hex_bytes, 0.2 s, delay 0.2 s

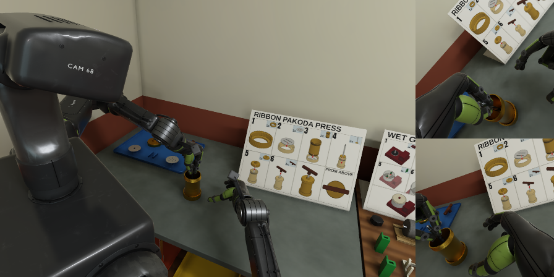R 74 588 660, -64 58 51, 62 0 78, 82, tips 16 -2 125, 23 95 125, 6 96 125, -10 40 66, -22 39 60. L -24 548 724, 1 100 4, -63 4 -78, 0, tips 15 -37 124, 24 -49 125, 5 -55 126, -10 -43 56, -22 -42 51. Base. Camera 669, 3 50 87, 100 -5 0

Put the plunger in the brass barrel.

8008008008008008002458008008008008008008008008008008008008008008008008008008008008007A77FF9187FF7F76D77FE8066E77F280181C82F80282182F800800800
